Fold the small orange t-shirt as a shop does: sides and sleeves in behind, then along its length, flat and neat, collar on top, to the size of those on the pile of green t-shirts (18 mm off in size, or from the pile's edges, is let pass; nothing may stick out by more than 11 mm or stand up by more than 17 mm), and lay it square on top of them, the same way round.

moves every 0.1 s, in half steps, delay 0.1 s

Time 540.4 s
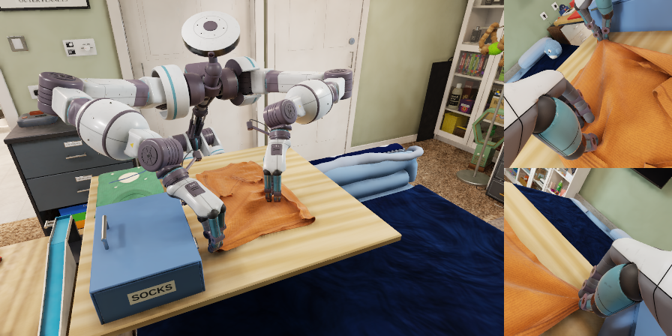C527 R469629399513598488571482432000t522549654i530562655m505563656e348556483 L509632459500600499506501600020t522461653i530421654m506420654e581574576

R502510502t500487500i500518501m500515500
R504508504502504502500t500482499i500521499m500518499
R504506502i500515498
R502502500500502500500m500510499
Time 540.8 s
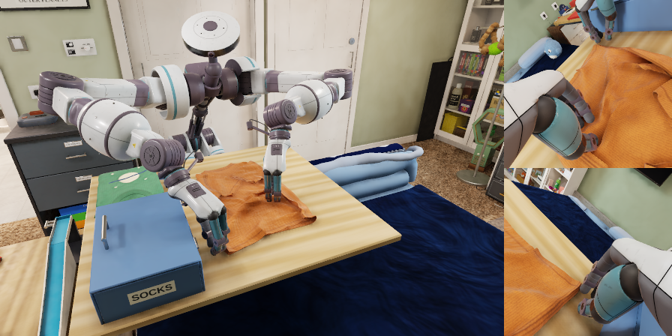C527 R469630400512599488569483430018t522538654i530577656m505576655e349556483 L509632459500600499506501600020t522461653i530421654m506420654e581574576

hold
hold
R502502500t500499500
hold
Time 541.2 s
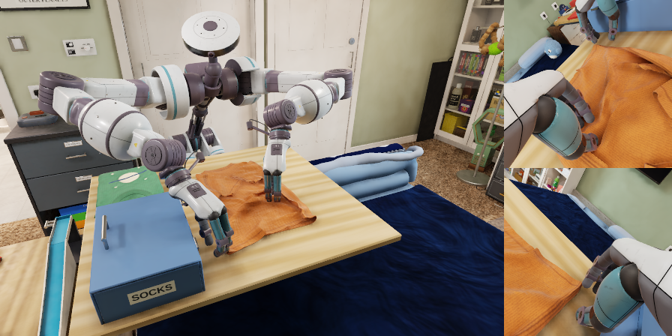C527 R469630400512599488568483429035t521530653i530586655m505586654e349556483 L509632459500600499506501600020t522461653i530421654m506420654e581574576

hold
hold
R500494498 L502498500
R500486500 L502486500
R502474500 L502466500m500501500
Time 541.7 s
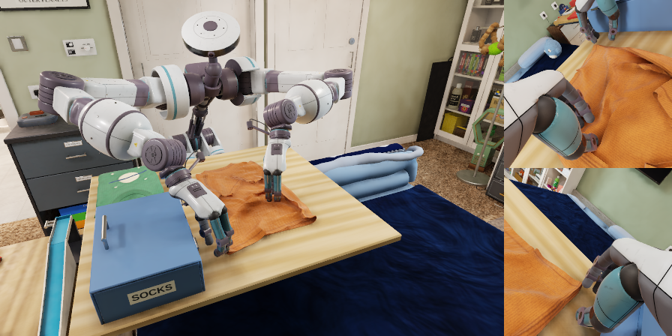C527 R469630400512599488569483429036t521530653i530586655m505586654e349556483 L509631459500600500506500600021t522462653i530421654m506420654e581574576

R502466502 L500452500
R502462502 L502452500500502500500t500503500i500499500m500499500e498472502
R500468502 L504462500500504500500
R500482500 L504478498
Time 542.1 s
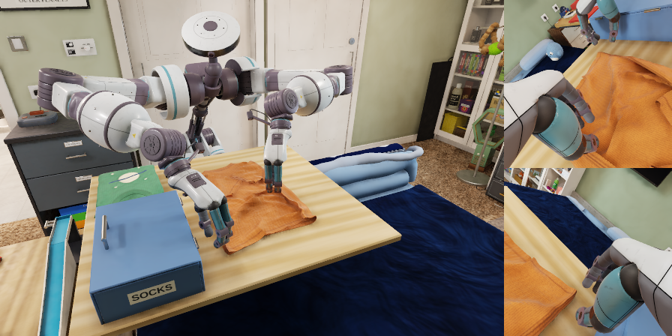C527 R470623400512599488569483429036t521530653i530586655m505586654e348553484 L509622459500600500506500600023t522464653i530420654m506420654e581570577

R502494500
hold
R500500500t500498500i500502499m500502500 L500500502t500502500i500497500m500497500
R502498502500496500500t500494500i500506499m500506500 L496496506500504500500t500506500i500494500m500494500
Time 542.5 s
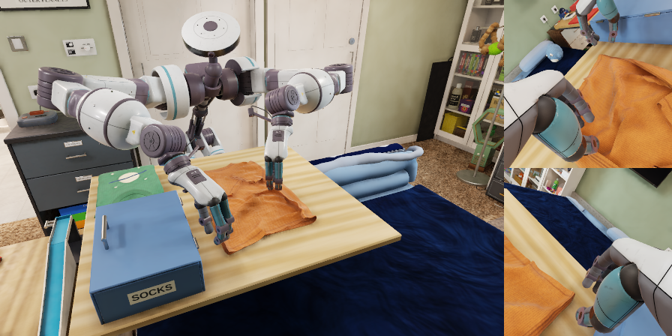C527 R470621400512599488569483429036t521530653i530586655m505586654e348552484 L509621459500600500507500600025t521465653i530420654m506419654e581569577

R508494504502492502500t500491500i500509500m500509500 L491492512500508500500t500509500i500491500m500491500
R518492509504488504500t500489500i500511500m500510500 L483488519500512500500t500511500i500490500m500490500
R526490511504484506500t500489500i500511500m500511500 L477486529500516500500t500511500i500489500m500489500
R531488515504478508500t500489500i500511500m500511500 L470484535500520500500t500511500i500489500m500489500
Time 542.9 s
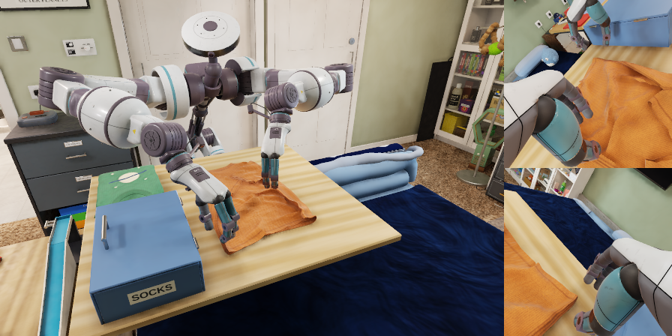C527 R472620402510599490574486434057t521520653i530597654m505597654e350552483 L507619462500600500514500599046t521475653i530409655m506409654e582569578

R535486518506474508500t500490500i500509500m500510500 L466482541500524500500t500511500i500489500m500489500e509496514
R537488520506474508500i500506500 L464482542500526500500t500511500i500489500m500489500e507494512
R537492522506472508500 L462486544502526502500t500511500i500489500m500489500e507496512
R539492522506472508500 L462490542502526502500t500510500i500490500m500491500e506498510
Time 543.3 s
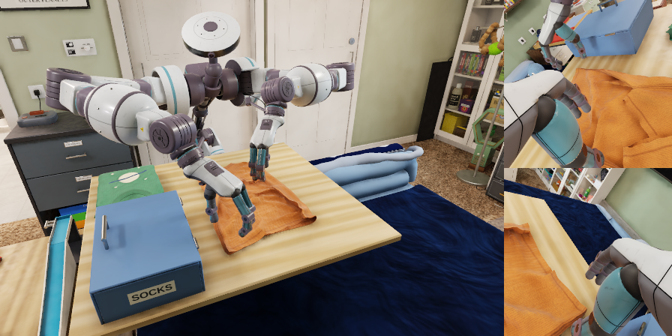C527 R480618406506600495585492448079t521509653i530607654m505608654e356552481 L500615470501600499531501595074t521489653i530395655m506394655e584568581

R539496522506472508500 L462494542500526500500m500494500
R541498522506472508500 L460498544500526500500
R539502524504474506500 L458502546502526502500
R543502526502474502500 L454502546502526502500
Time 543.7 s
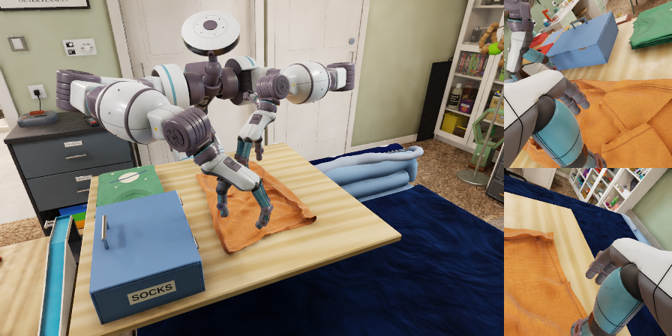C527 R488617411500600500594500467080t521508653i530608654m505608654e365553478 L491614480501600499549501587090t521497653i530387655m506387655e585568583

R543506530500472500500 L450506550502526500500e500504498
R545506532500472500500 L448506552500526500500e498504496
R543510532502474500500 L448508552500526500500e500512496
R545508532500474500500 L450512548502526502500e496514492
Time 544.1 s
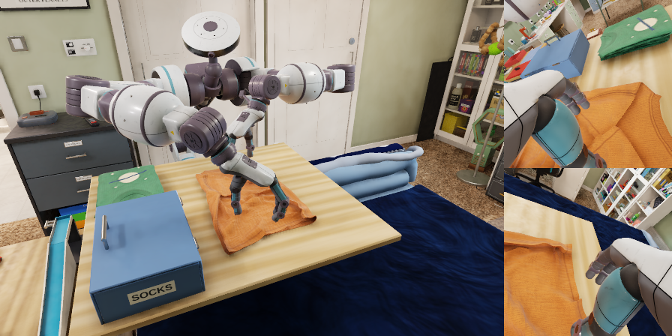C527 R497618417500600500599500487080t521508653i530608654m505608654e373556475 L481615490501600499564500577090t521497653i530387655m506387655e585570583

R543514530500472500500 L454514544502526502500e494514490
R537516526500472500500 L456516540502526500500e495516488
R529520521502474500500 L463520532500526500500e495520488
R523520513500476500500 L471524525500526502500e493522488
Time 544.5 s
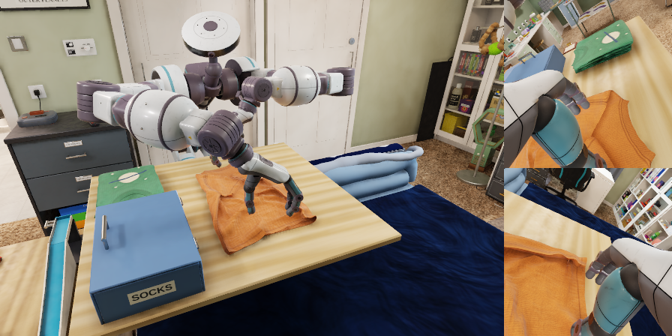C527 R505621423500600500600500507080t521508653i530608654m505608654e381560473 L471618499501600500578500563090t521497653i530387655m506387655e584573581

R518526509500480500500 L481528515502520502500e494526490
R510536506500488500500 L490538510502510500500e498528494
R506538502502494500500 L494546506e498526496
R502530500500496500500 L496540502e502520500
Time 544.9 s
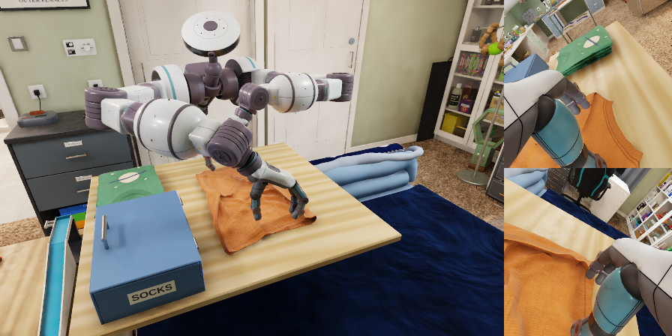C527 R508627425500600500598500519080t521508653i530608654m505608654e386564472 L467625503500600500585500553090t521497653i530387655m506387655e583578579

R502520500 L498524500
L500512500
hold
hold
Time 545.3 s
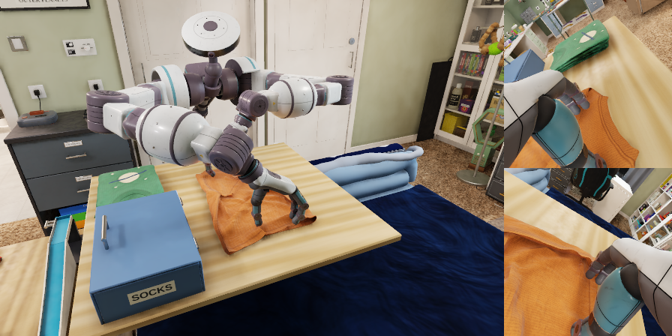C527 R509630425500600500598500521080t521508653i530608654m505608654e387567472 L467630503500600500585500553090t521497653i530387655m506387655e583581578

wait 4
R498500502
hold
hold
hold
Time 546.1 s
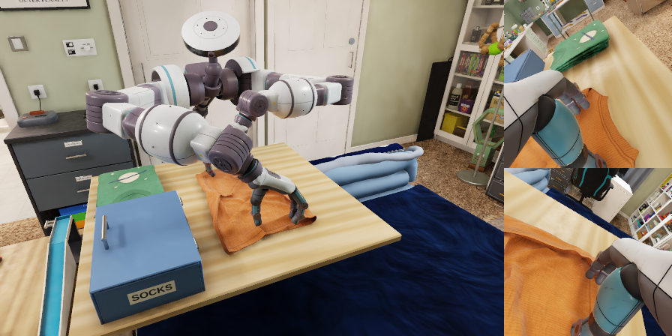C527 R509630425500600500598500520080t521508653i530608654m505608654e386567472 L467630503500600500585500553090t521497653i530387655m506387655e583581578

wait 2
R500502500 L500502500
hold
R500504500 L500504500
hold
R500504500 L500502500
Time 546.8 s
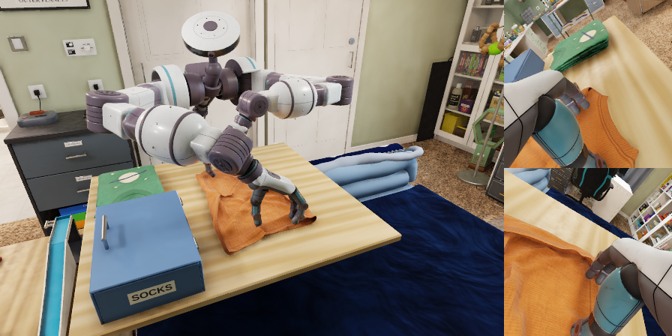C527 R509631425500600500598500520080t521508653i530608654m505608654e386567472 L467631503500600500585500553090t521497653i530387655m506387655e583581578

L500502500
R500504500 L500504502
L500504504500502500500
R502502498 L498502506
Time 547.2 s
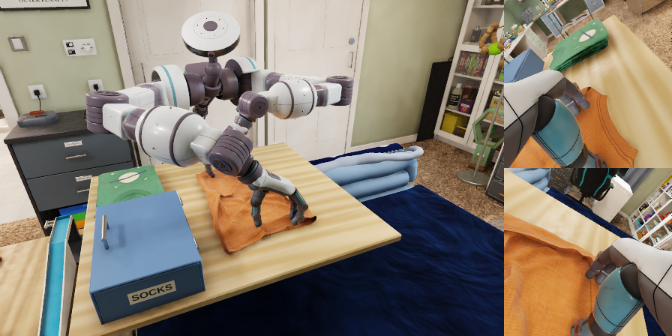C527 R509631425500600500598500520080t521508653i530608654m505608654e386567472 L467631503500600500585500553090t521497653i530387655m506387655e583581578

R502502496 L498502510500504500500
R502504494 L497502514500504500500
R502504494 L495504516500504500500
R502502494 L495504518500504500500
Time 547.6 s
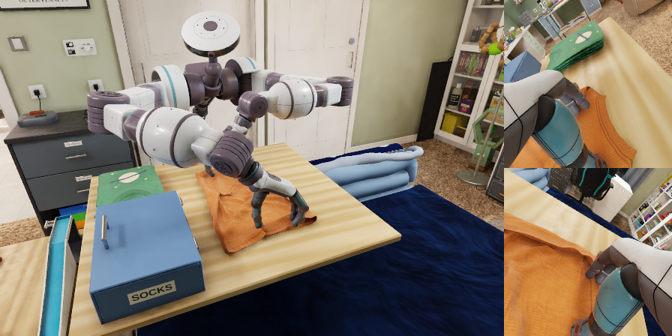C527 R509632425500600500598500520080t521508653i530608654m505608654e387568471 L466632505500600500586500551090t521497653i530387655m506387654e584582579

R502502494 L495504518500504500500
R502504494 L495502516502504500500
R502504496m501500500 L495502516502504500500
R502504496 L495504516502504500500
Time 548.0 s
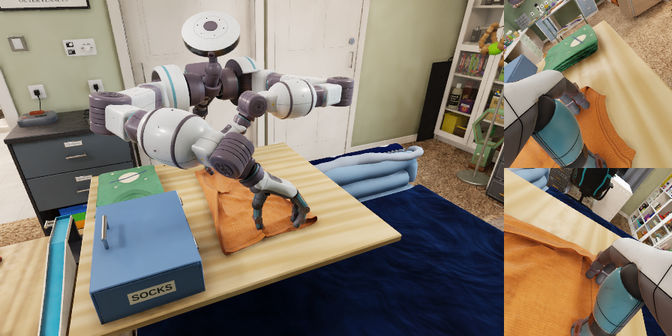C527 R510632424500600500598500521080t521508653i530608654m505608654e388568471 L465632509500600500587500549090t521497653i530387655m506386654e584583580

R502504494 L495504516500504500500
R504504494 L497502514500504500500
L497502512502504498500m501501500
R502502496 L498502508
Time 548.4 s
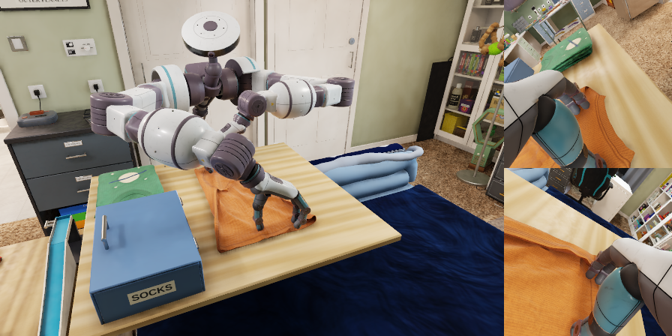C527 R510632423500600500598500521080t521508653i530608654m506608654e389568471 L464632512499600499589501546090t521497653i530387655m505386654e585583581

Ri499500500m499501501
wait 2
Lm501500501
L500504500500502500500
Ri501500500m500501500
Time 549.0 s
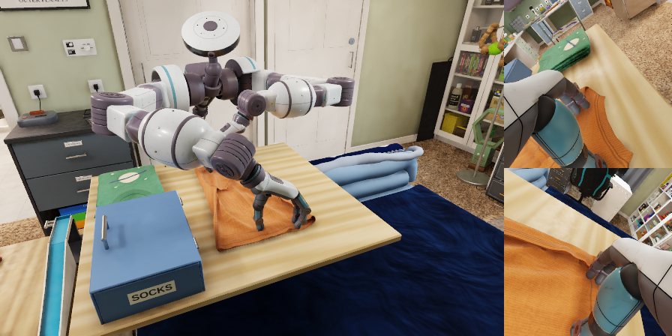C527 R510632422500600500598500521080t521508653i529608654m506608655e390568471 L464632512500600500589500546090t521497653i530387655m506387654e585583581

hold
hold
Rm499502500
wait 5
Ri499500500m500501500
Lm500499500
hold
Rm501500501
hold
Ri500500501
R500504500i501500500
hold
hold
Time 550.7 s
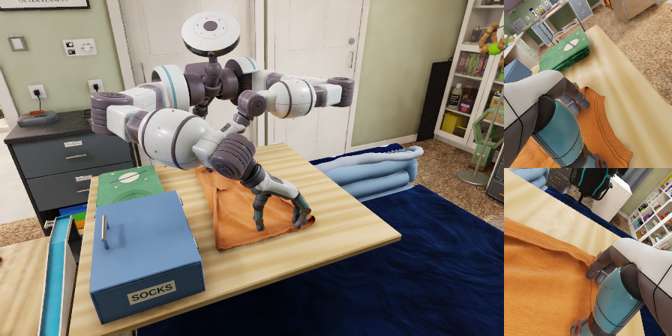C527 R510632422500600500598500520080t521508653i530608655m506608655e389568471 L464632513500600499589501545090t521497653i530387655m506387654e585584581

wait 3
Lm501499501
hold
hold
Lm501499500
R500502500m500500499 L498502498
R500498500 L500496498
R500490500m499500500 L500488500502498500500
R500478500 L500478500502496500500
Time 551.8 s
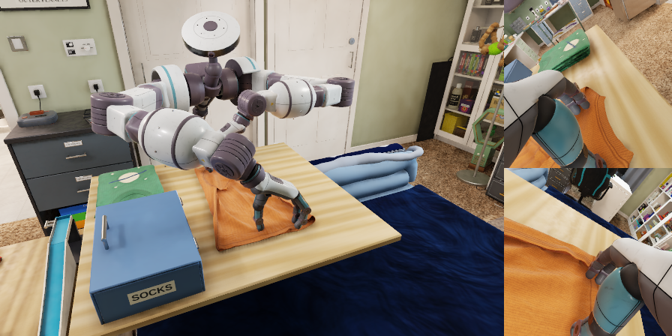C527 R510632422500600500598500520080t521508653i530608654m506608654e389568471 L464632512500600499589501545090t521497653i530387655m506387655e585583581

R500468502 L500470498500494498500
R500462502 L500464498500492498500m499501500
R498468502m501500500 L500470498500494500500
L500484498
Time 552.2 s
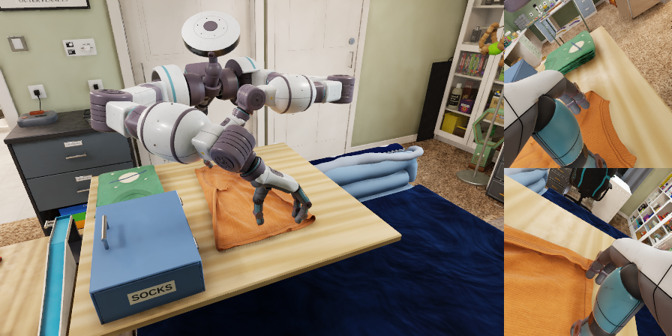C527 R510626423500600500598500520080t521508653i530608654m505608655e389565472 L464626512500600500587500549090t521497653i530387655m506386655e585580581

R500498500
hold
hold
R498498500t500504500i500496500m500497500 L500498500500496500500t500497500i500503500m500503500
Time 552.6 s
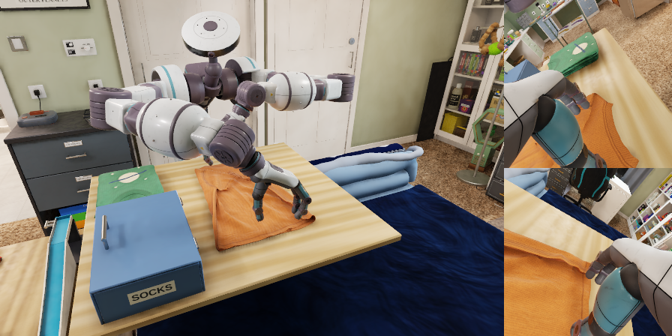C527 R510624423500600500598500520080t521508653i530608654m506608655e389564472 L464624512500600500586500550090t521497653i530387655m506387655e585579581

R494496498t500507500i500493500m500493500 L502496500500492500500t500494500i500507500m500507500e502486504
R490494494502502500500t500510500i500490500m500490500 L504494498500486500500t500491500i500510500m500509500
R486490491502504500500t500511500i500489500m500489500 L506492496500482500500t500489500i500510500m500510500
R480488489500504500500t500511500i500489500m500489500 L508490496500476500500t500489500i500510500m500511500
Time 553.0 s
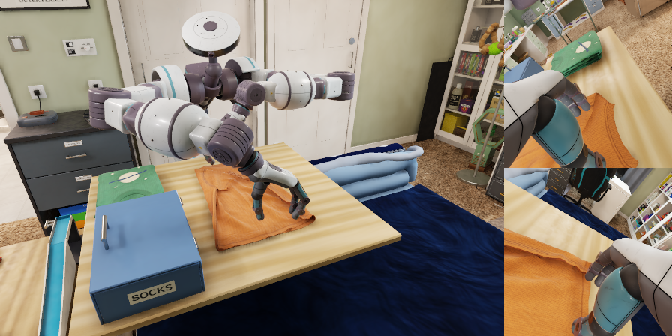C527 R509623422500600500598500520067t521514653i530601654m506602655e389564472 L465623512500600500584500555078t521492653i530393655m506393655e585577582

R476486489500504500500t500510500i500489500m500489500 L510488496500472500500t500490500i500511500m500511500
R475484487500506500500t500509500i500495500m500495500 L510486494500468500500t500491500i500511500m500511500
R475484485500506500500t500502500i500496500m500495500 L510486492500466500500t500491500i500511500m500506500
R475488485500506500500t500502500 L510488492500466498500t500491500i500505500m500506500e498470502
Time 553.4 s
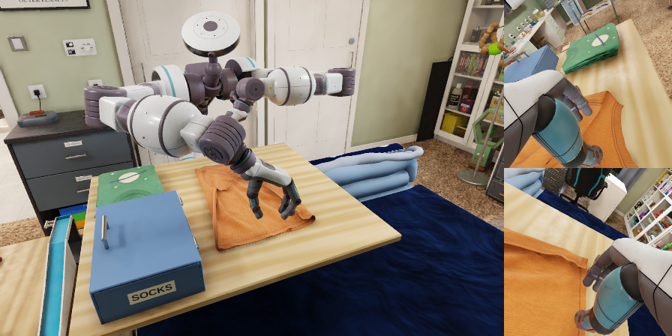C527 R504621420500600500599500517042t521527653i530588654m506589655e385563472 L467620511500600500571500571052t521479653i530407655m506407655e586573583

R475490485500506500500m500498500 L510490494500466498500t500500499m500502500e496472500
R473490485500506500500t500508499i500495499m500497499 L508490494500466500500t501492499i500507499m500506499e496474500
R473488485500506500500t500502500i500499500m499500500 L510490494500468500500t500499500i500502500m500502500
R473492485t500503500i500498500m500499500 L510492492500468498500t500497500i500502500m500502500
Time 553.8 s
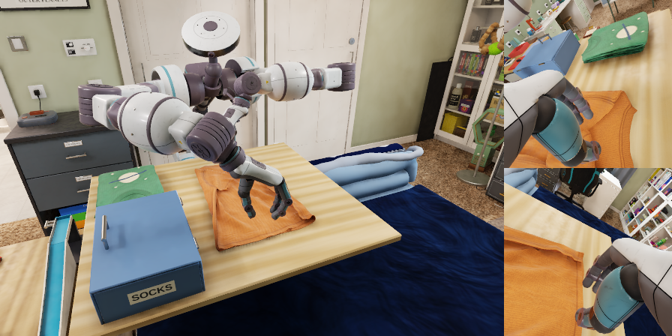C527 R499618416500600500599500512036t521530653i530586654m506586654e381562473 L469618509500600500551500586039t521473653i530414655m506412655e585568584

R475494485500504500500t500498500i500502500m500501500 L510494492500466498500t500490498i500505499m500503499
R475496483500506500500t500498500i500501500 L510496492500464498500t499500500i500498500m500499500
R473498483500508500500 L510496492502464500500t500502501m500499500
R473498485500506500500 L508496492502464500500e483474483
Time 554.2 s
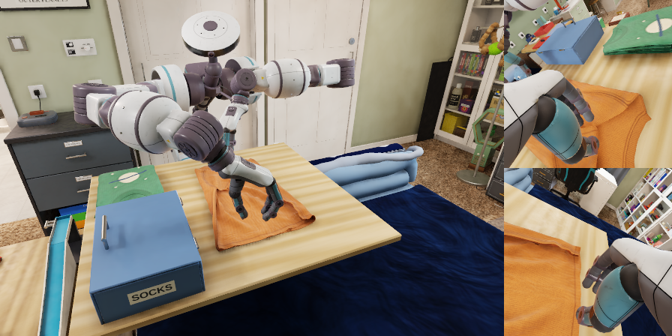C527 R493617413500600500600500509035t521531653i530585654m506586654e377561474 L471617508500600500528500596028t522465652i530418654m506416654e584564582

R473500485500506502500 L508498492502464498500
R473500485500506502500 L508498492502462498500
R473500483500508500500 L510498492504462498500
R473502485500508500500 L510498492504462498500
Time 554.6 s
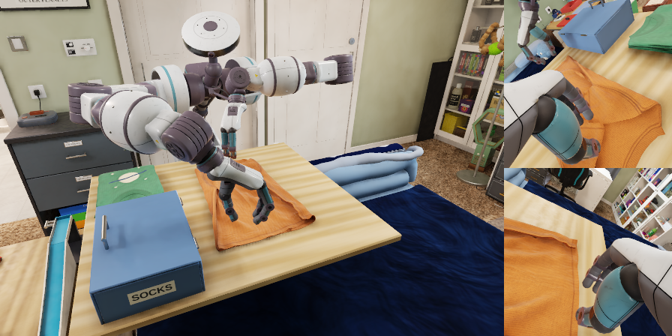C527 R488616410500600501600500504036t521530653i530586654m506586654e374561474 L473616506499600502501498600036t521470653i530414654m506414654e580560578

R475502485500506500500 L510498490502464498500
R475500485500506500500 L508498490502464500500e479480479
R477500485500506500500 L510498492502466500500e475480479
R479498487500504500500 L508500494502470498500e481484481
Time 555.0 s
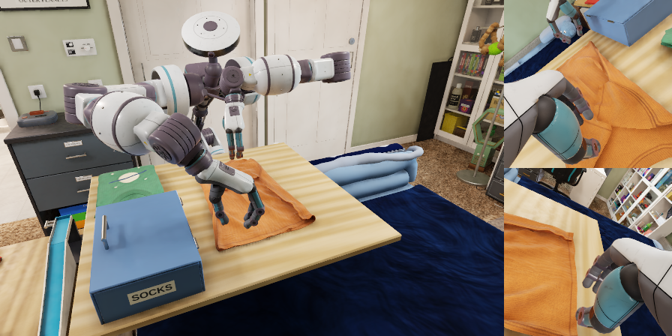C527 R482617406500600501600500499036t521530653i530586654m506586654e370561475 L475615505498600504474496596036t522470653i530414654m506414654e576557574

R482500489500504500500 L506500494502476498500e483488483
R488500491 L504500496502484498500
R492500496500502500500 L502500498502490500500
hold
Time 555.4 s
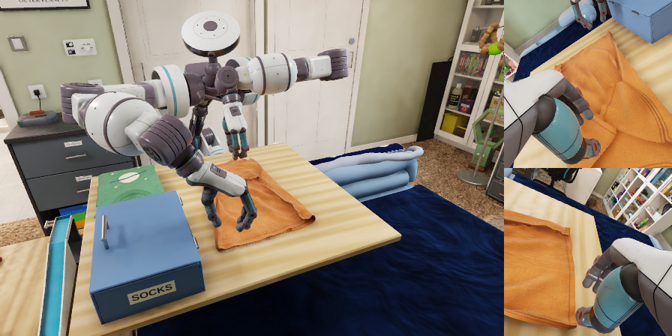C527 R478617404500600501600500496036t521530653i530586654m506586654e368561475 L477615503498600505457495590036t522470653i530414654m506414654e573554571

hold
hold
R496502500 L500502500500498498500
R492506500 L498506502500494500500
